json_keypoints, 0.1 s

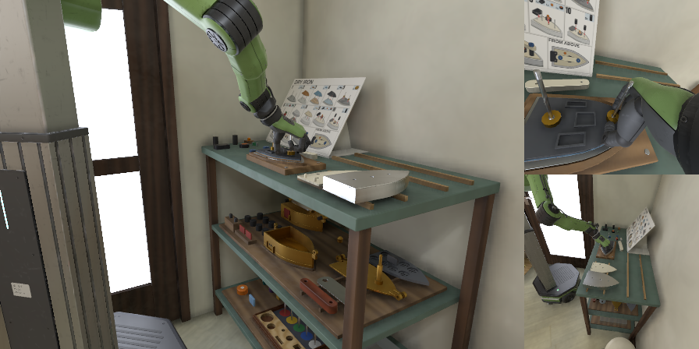R 326 -517 837, 29 3 -96, 26 -97 4, 16, tips 17 25 107, 18 68 107, 6 44 72, -10 40 64. Base. Camera -694 -645 1050, 94 20 -26, 21 -98 -1
{"arm": {"points": [291.4, -520.8, 951.6, 321.8, -499.2, 836.2, 331.1, -534.1, 837.7], "thumb": [16.9, 24.8, 107.1], "index": [17.6, 68.3, 107.4], "middle": [6.3, 43.5, 72.5], "ring": [-10.2, 40.2, 64.3]}, "base": [0.0, 0.0, 0.000]}

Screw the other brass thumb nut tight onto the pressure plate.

{"arm": {"points": [296.7, -535.4, 951.1, 317.4, -505.0, 835.9, 336.5, -529.2, 837.1], "thumb": [17.4, 29.3, 106.1], "index": [17.6, 64.2, 107.4], "middle": [6.3, 43.6, 74.2], "ring": [-10.2, 40.2, 65.2]}, "base": [0.1, 0.0, 0.000]}
